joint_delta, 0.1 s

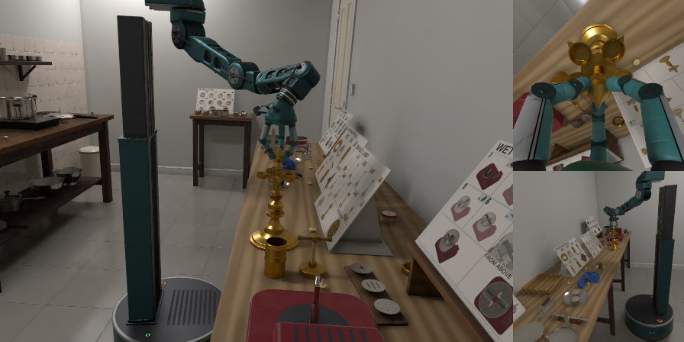R joints 51 61 40 -40 -114 -78, 378 -465 283, -1 0 -100, 97 25 -1, 25, tips 0 -21 152, 17 10 152, -18 10 151. Torso joints 803. Base. Camera 194 -1569 535, 10 96 -26, 99 -10 4

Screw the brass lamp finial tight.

R499483539490505457487t500499500i501500500m499500500 B500500500
